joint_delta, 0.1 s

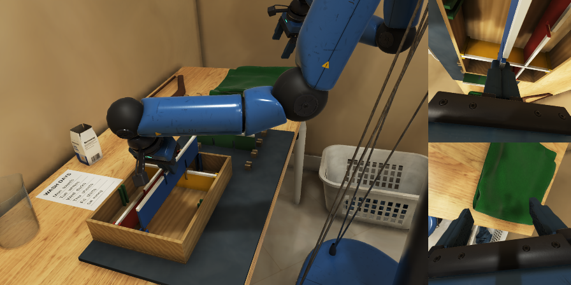R joints 23 -6 120 0 -86 113, 456 -375 231, 44 -18 -88, 59 -68 44, 94. L joints 29 14 79 29 -103 -106, 485 321 140, 7 -50 -87, 99 15 -1, 5. Torso joints 832. Base. Camera 31 833 616, 45 -72 -53, -87 -49 -9

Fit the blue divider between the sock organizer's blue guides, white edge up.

R501500500500500500500 L499501498499499496495 B500500500
